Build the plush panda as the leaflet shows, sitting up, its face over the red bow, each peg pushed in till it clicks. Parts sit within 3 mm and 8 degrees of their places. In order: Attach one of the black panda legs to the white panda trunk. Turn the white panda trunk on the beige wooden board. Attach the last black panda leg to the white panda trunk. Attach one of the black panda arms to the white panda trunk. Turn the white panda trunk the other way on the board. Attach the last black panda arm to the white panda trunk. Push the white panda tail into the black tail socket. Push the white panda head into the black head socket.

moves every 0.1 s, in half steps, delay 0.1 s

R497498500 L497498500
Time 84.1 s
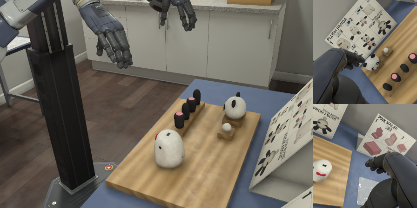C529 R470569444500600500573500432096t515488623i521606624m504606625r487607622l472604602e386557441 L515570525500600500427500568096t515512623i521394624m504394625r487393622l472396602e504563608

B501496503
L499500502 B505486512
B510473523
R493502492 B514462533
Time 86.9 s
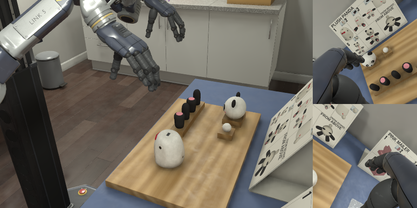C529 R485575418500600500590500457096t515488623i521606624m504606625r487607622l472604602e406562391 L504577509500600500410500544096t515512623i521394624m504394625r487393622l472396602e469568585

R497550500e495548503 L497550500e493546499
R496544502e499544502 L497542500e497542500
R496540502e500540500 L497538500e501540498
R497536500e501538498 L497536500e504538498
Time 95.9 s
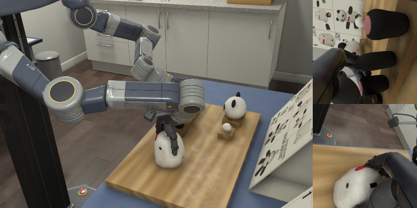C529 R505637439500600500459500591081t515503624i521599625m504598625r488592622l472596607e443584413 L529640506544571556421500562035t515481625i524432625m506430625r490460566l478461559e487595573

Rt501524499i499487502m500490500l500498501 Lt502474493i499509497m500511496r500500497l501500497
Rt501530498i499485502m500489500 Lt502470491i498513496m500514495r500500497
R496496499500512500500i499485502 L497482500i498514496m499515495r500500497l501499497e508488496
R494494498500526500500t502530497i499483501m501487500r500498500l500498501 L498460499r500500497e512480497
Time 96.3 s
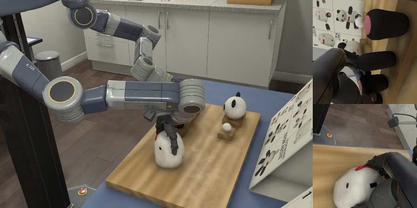C529 R505637439500600500462501593077t515505625i521598626m503598625r488593622l472594607e442585412 L528638507544571556421500562031t515477624i524432625m506430625r490460563l479461556e488594573

R491494495500542500500 L510446485494500508500r500500497l500500498e514478496
R488496493500558500500 L525440466485504519500r500500497l500500498
R486496492499566502500 L538452449475508528500
R488496493500568503500e437538460 L546472437467508535500r500499497l500499498
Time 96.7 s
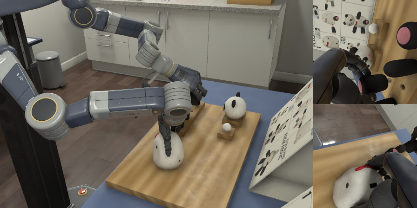C529 R503637438500600499495501600077t516505625i521597625m504597625r488591622l472592608e435590405 L532628501537579549423497564031t515477624i523432625m505430625r491460560l479460554e490591572

R491496495502568501500e439534467 L536492429463510540500
R492498494500568500500e442534474 L523508426461512543500
R491496492500570500500e445532482 L508520427461512543500r499499499l500499499
R489496494500570503500e450530488 L493530428461510543500
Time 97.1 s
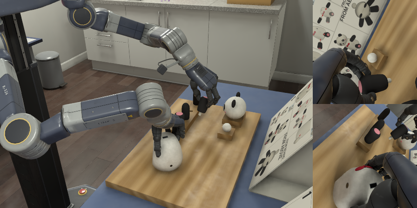C529 R501637437498600499546502589077t516505625i521597625m504597625r488591622l472592608e421599398 L538628484512597523430492571031t515477624i523432625m505430625r491459557l479459552e492591566

R491496495502568501500e457526493 L487538430461510543500
R493498497500566500500e464524497 L484542431461510543500r500499499
R494498498500558500500e476518501 L483542432462510541500
R494498498502544501500 L483544432462510541500
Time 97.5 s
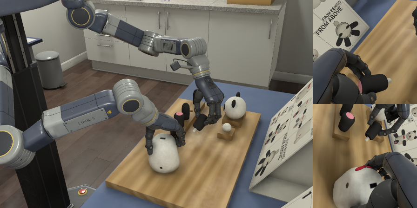C529 R500636435497600501586502551077t516505625i521597625m504597625r488591622l472592608e409606396 L534637466477597492440492579031t515477624i523432625m505430625r490458556l478458551e490599557

R497504497502526501500 L480546435461510543500
R497514500t500529497 L476548440459510544500
R497512500 L477540456464508538500
R497510497 L480530471472506529500
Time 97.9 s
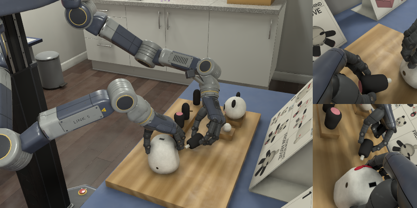C529 R500637435497600502591502541077t516505625i521598625m504597625r488591622l472592608e408607397 L529646452447579469447498585031t515477624i523432625m505430625r490458556l478458551e487606544

L487518484482504519500
R498510499499500502500 L494508495
hold
hold
